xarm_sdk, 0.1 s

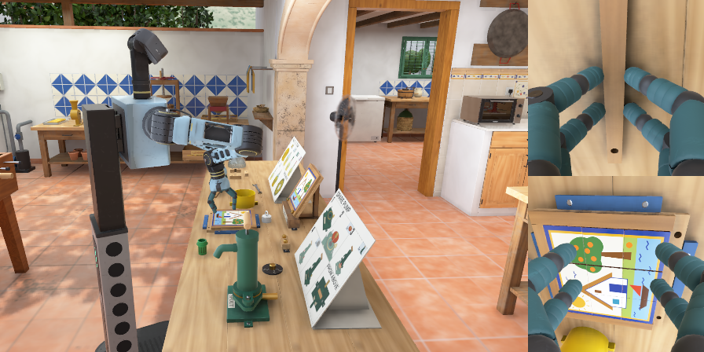R 349 -45 101, 16 -7 -99, -90 40 -17, 65, tips 19 -41 131, 19 41 131, -19 41 131, -19 -41 131. L 520 422 16, -1 0 -100, 81 -59 -1, 16, tips 18 14 131, 19 -18 131, -19 -18 131, -19 15 131. Base. Camera -265 -1492 706, 47 84 -29, 88 -48 1
right.set_servo_cartesian([349.3, -45.3, 100.9, -170.1, -0.2, -114.2])
right.set_gripper_position(495)
right.move_thumb(18.6, -40.6, 130.8)
right.move_index(18.6, 40.6, 130.9)
right.move_middle(-18.6, 40.5, 130.9)
right.move_ring(-18.6, -40.6, 131.0)
left.set_servo_cartesian([520.2, 422.2, 15.9, -179.7, 0.4, 53.9])
left.set_gripper_position(121)
left.move_thumb(18.4, 14.2, 131.0)
left.move_index(18.6, -17.8, 131.3)
left.move_middle(-18.6, -17.5, 131.3)
left.move_ring(-18.6, 14.7, 131.2)
base.move(0.0, 0.0, 0.0)

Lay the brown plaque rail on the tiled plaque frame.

right.set_servo_cartesian([388.3, -97.5, 110.9, -172.7, -0.2, -114.5])
right.set_gripper_position(501)
right.move_thumb(18.6, -40.8, 130.9)
right.move_index(18.6, 40.9, 131.0)
right.move_ring(-18.6, -40.9, 131.0)
left.set_servo_cartesian([520.6, 422.4, 32.1, -179.7, 0.3, 53.9])
left.set_gripper_position(0)
left.move_thumb(18.4, 3.1, 127.5)
left.move_index(18.6, -1.2, 125.2)
left.move_middle(-18.6, -0.8, 125.2)
left.move_ring(-18.6, 1.6, 125.1)
base.move(-0.1, 0.1, 0.0)
